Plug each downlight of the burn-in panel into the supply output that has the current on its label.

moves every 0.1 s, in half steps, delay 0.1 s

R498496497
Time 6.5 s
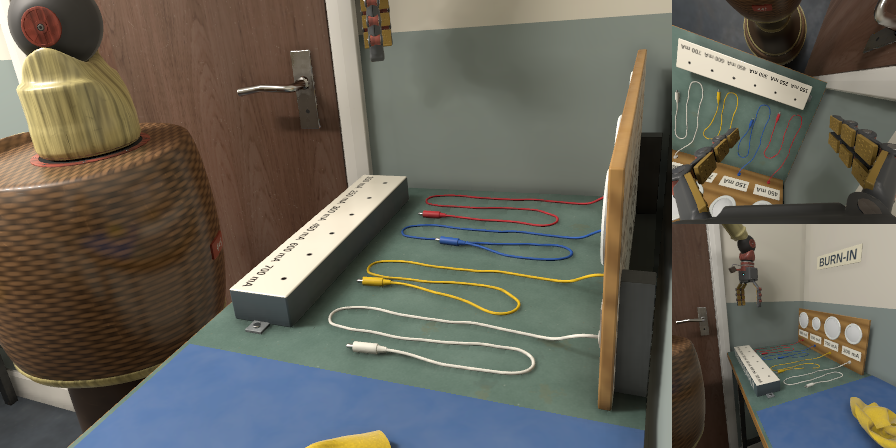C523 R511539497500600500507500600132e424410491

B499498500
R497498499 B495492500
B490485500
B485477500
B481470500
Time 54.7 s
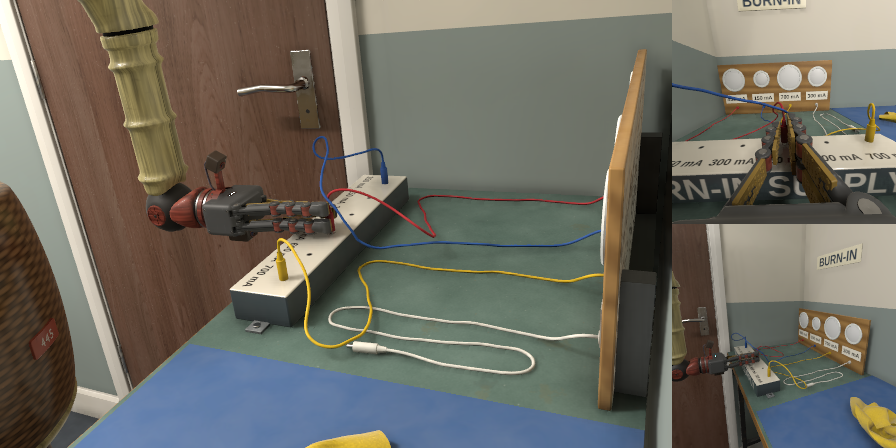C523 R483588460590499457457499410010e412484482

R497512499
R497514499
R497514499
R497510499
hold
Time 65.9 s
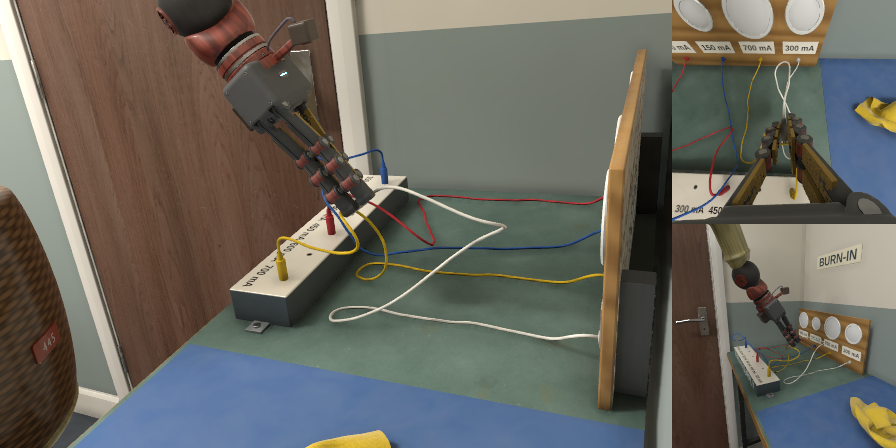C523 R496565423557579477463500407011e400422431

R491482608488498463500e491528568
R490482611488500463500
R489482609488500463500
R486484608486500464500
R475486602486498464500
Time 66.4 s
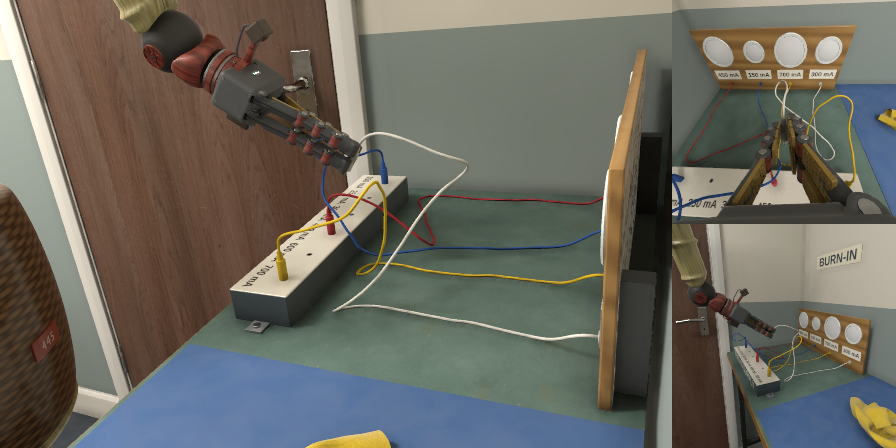C523 R494561452579553469463500407011e396430449

R461490594486498464500
R443496586488500463500
R428500580487500465500
R427512568487500468500
R440530550489500471500
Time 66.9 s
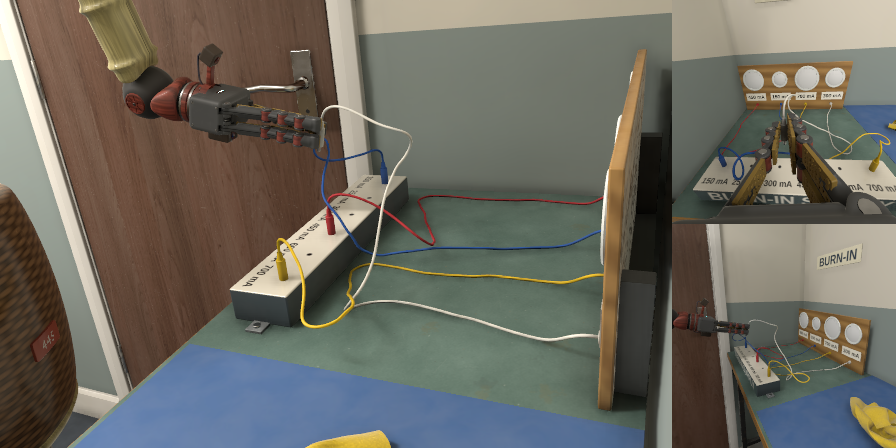C523 R481560476591522465464500407011e394444473

R463556531492502477500
R481580512493502481500
R501584497494500487500
R514572489496498490500
R527544483
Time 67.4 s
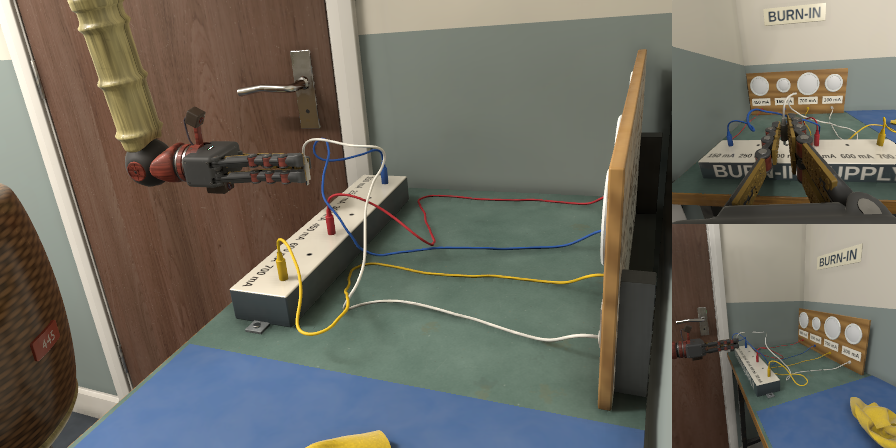C523 R475578482593502464464500407011e398471491

R539520480499500498500
R549500476
R549498476
R540498481
R527500487
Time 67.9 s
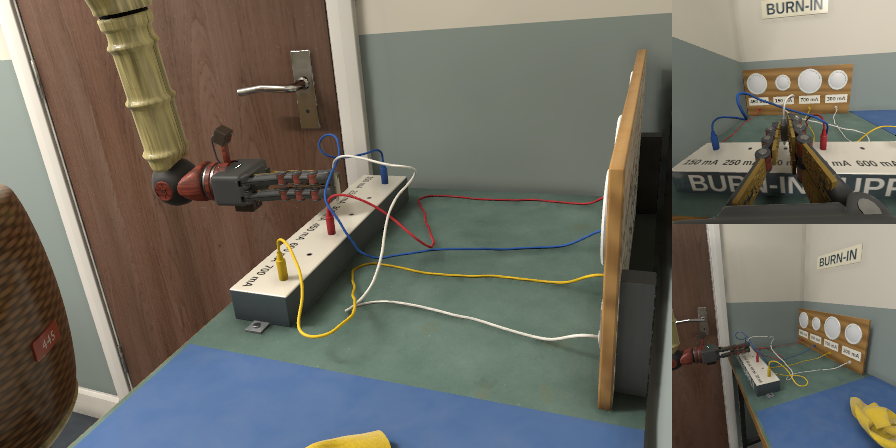C523 R486582477593500464464500407011e407479488

R515500493
R505500497
R501500497
hold
hold
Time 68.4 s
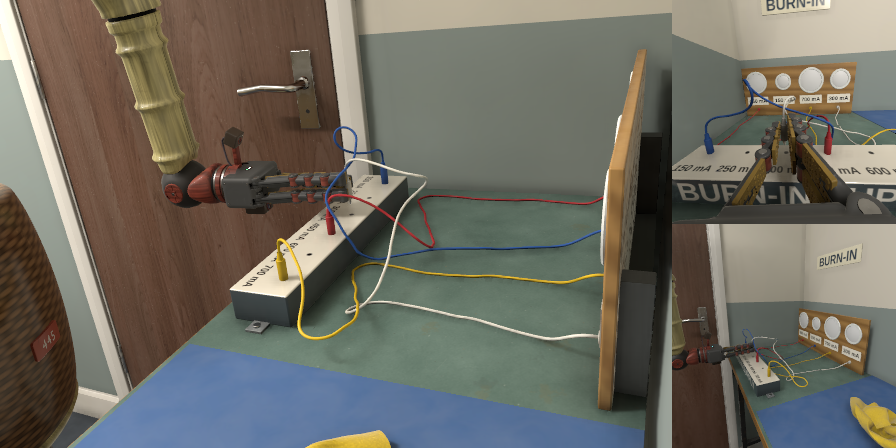C523 R490583476593500464464500407011e410480486

hold
hold
hold
R498496497
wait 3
R498500497
R500506496
R500512496
R498514497
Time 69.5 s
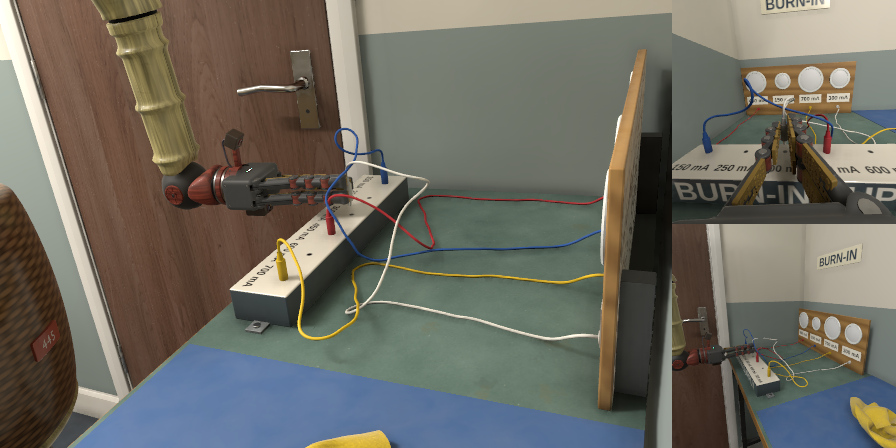C523 R490584475593500464464500407011e411481486

R498514497
R499512498
R499508498
R497504499
hold
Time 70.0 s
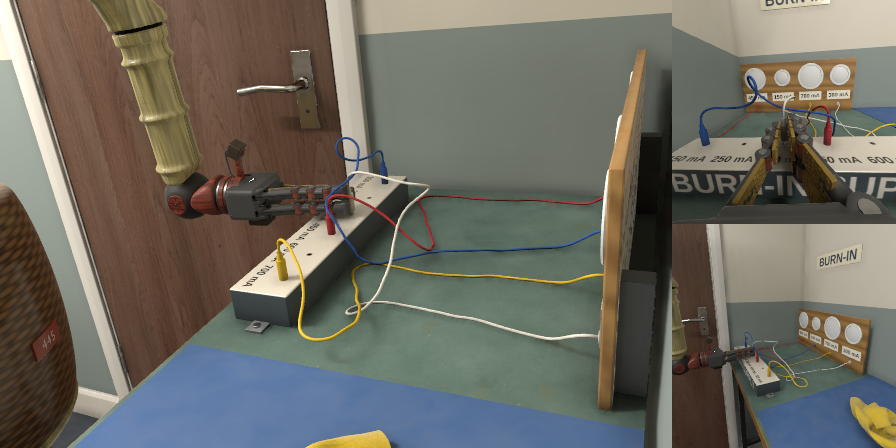C523 R490588475593500463463500407011e412485487

R498502497
hold
hold
R498506497
R498510497
R498514497
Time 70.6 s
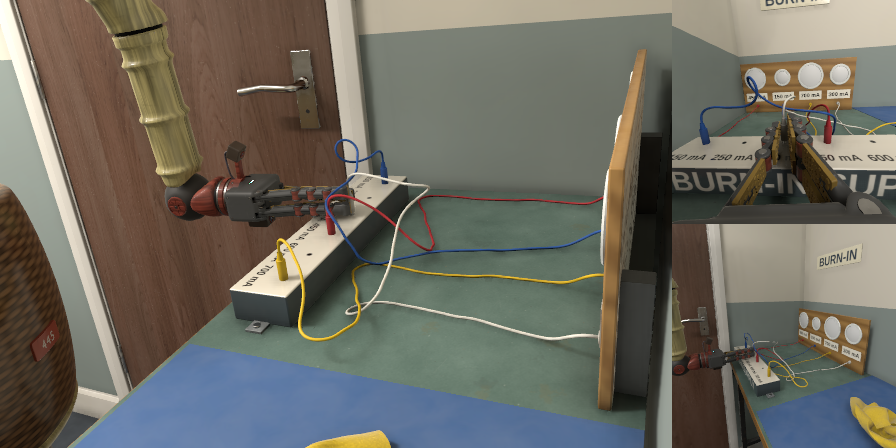C523 R490589475593500464464500407011e412486487

R498514497
hold
hold
R498504497
R498500497
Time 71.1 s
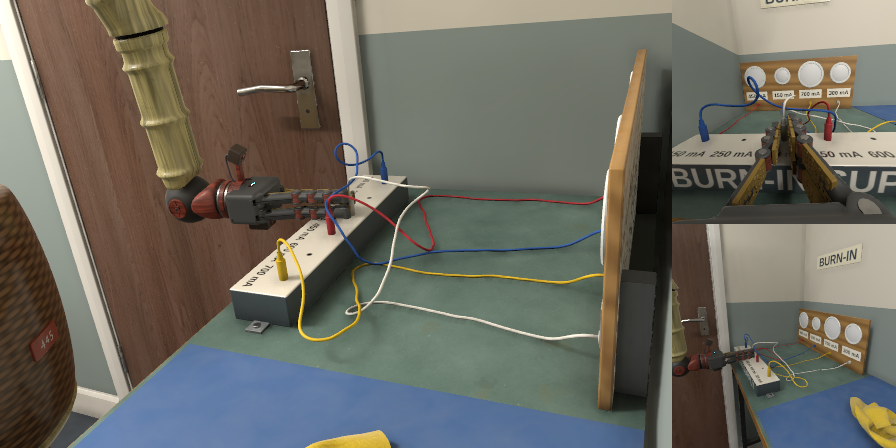C523 R490590475593500464464500407011e412487487

R498496497
R498492497
R498490497
hold
hold
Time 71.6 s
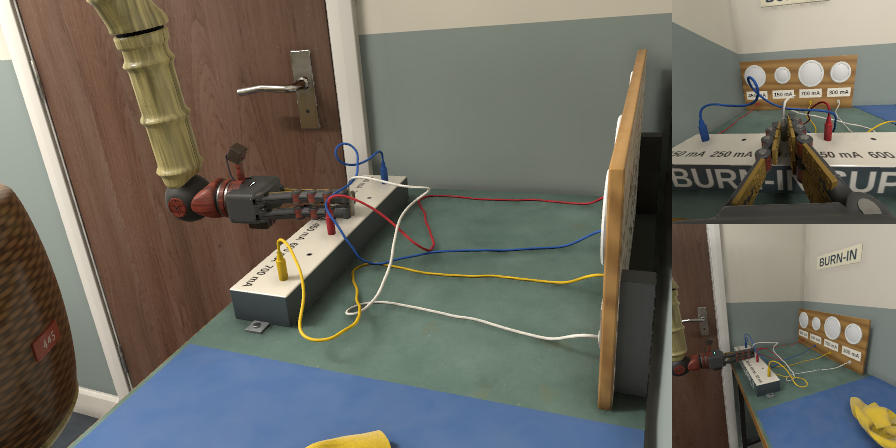C523 R490590475593501464464500407011e412486487

R496494498499500498513
hold
R496496498
hold
hold
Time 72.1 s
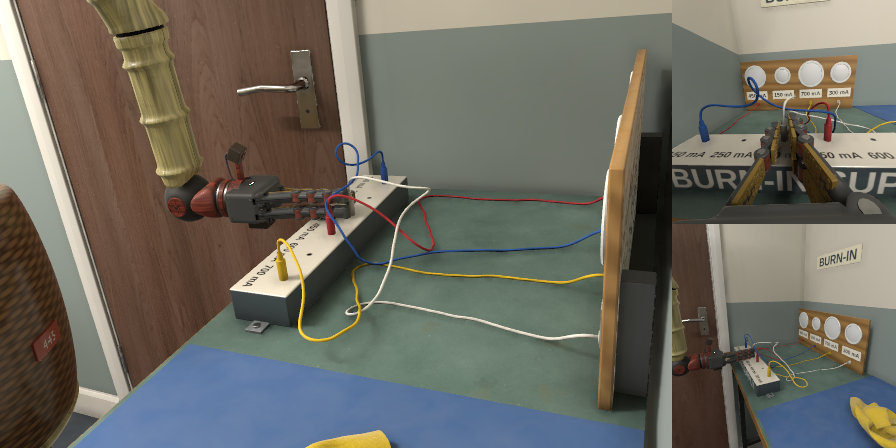C523 R490589475593501464464500407016e412486487

hold
hold
hold
hold
R493494500
R485492502
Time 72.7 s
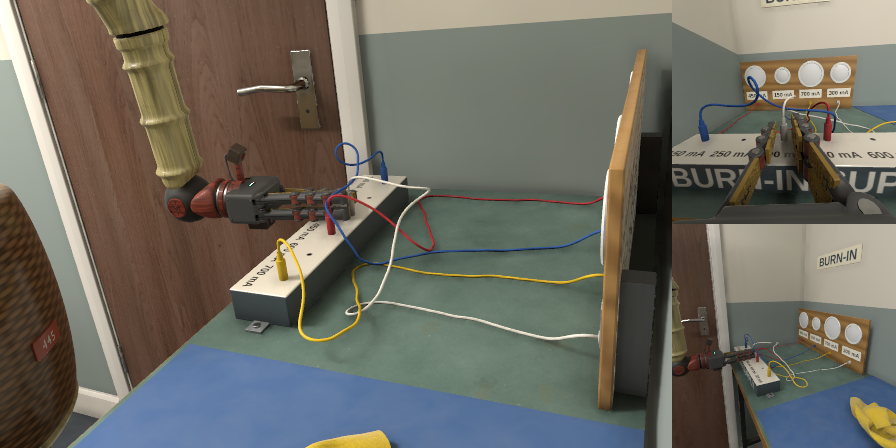C523 R490590475593500464464500407024e412486487

R477484508501500502500
R472472508503500505500
R471456511506500513500
R474442507508500521500
R482428505511500529500
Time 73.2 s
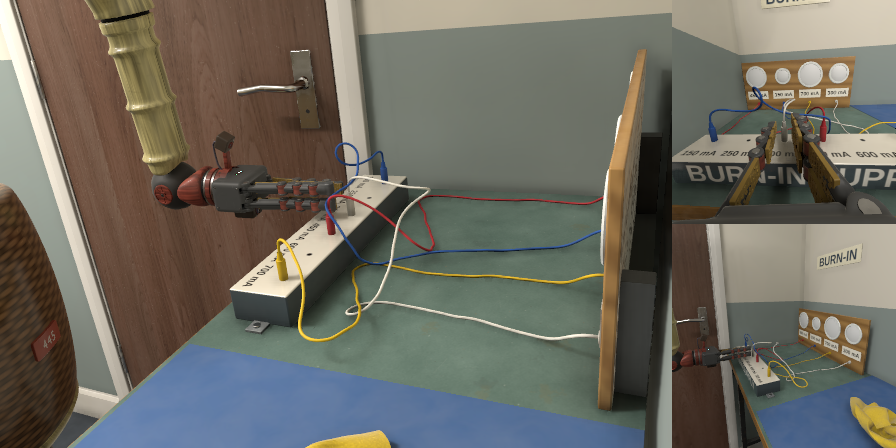C523 R484585477593506464464500407024e407478488

R488424500513502532500
R493430500512502530500
R494440502509502525500
R496456500506500517500
R496470500505500511500
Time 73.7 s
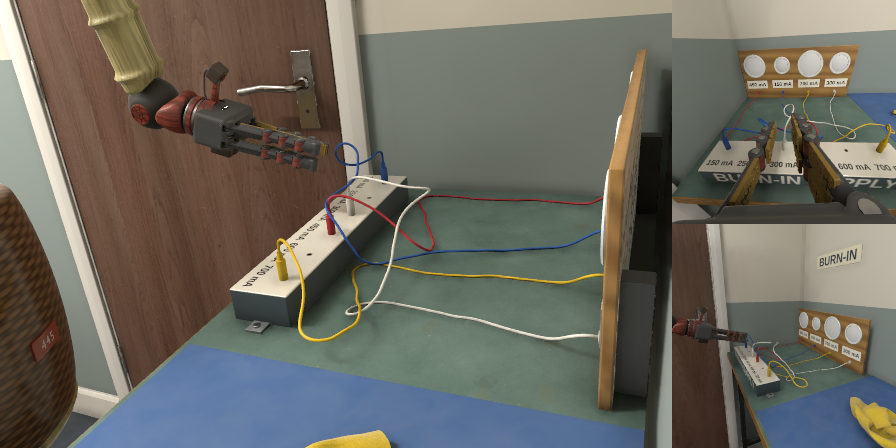C523 R481568478588532466464500407024e396447477

R496486498
R499490498
hold
hold
hold
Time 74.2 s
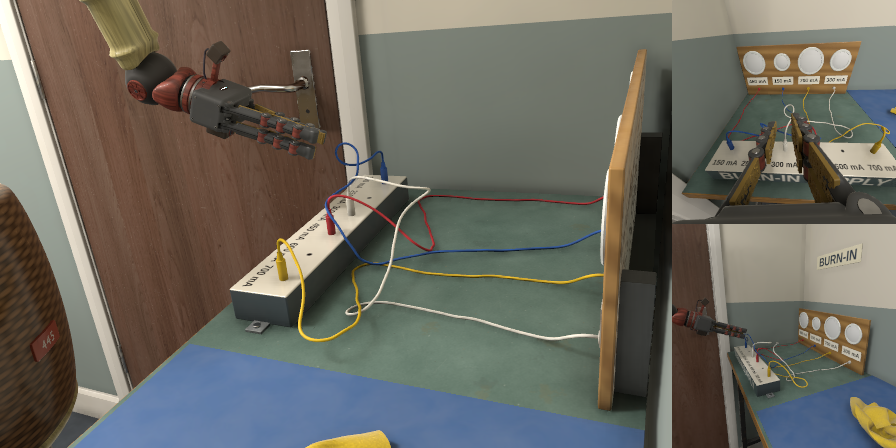C523 R481564479587537467464500407024e393441473

hold
hold
hold
hold
hold
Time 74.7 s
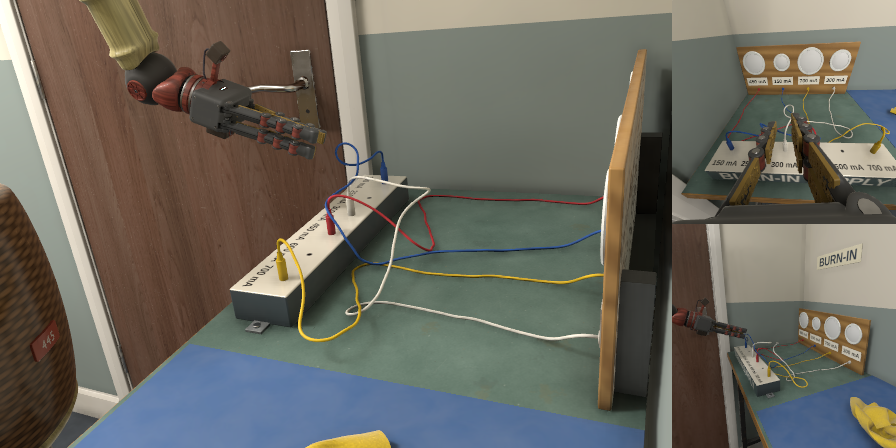C523 R481564479587537466464500407024e393441473

hold
hold
hold
hold
hold
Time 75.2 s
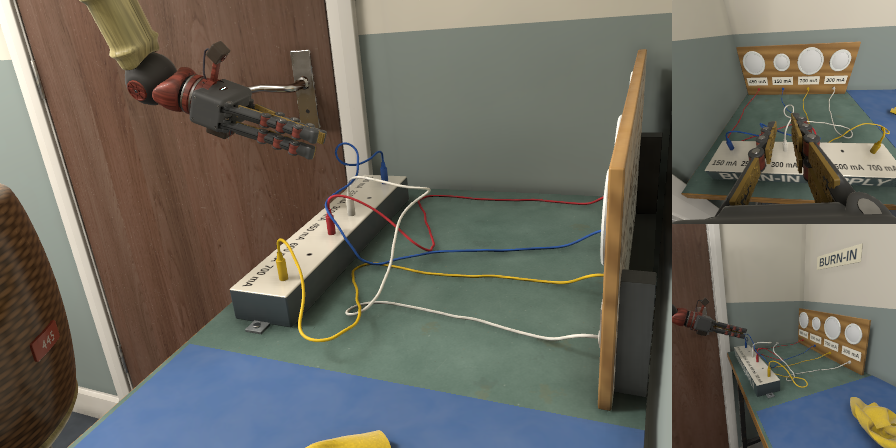C523 R481564479587537466464500407024e393441473

done
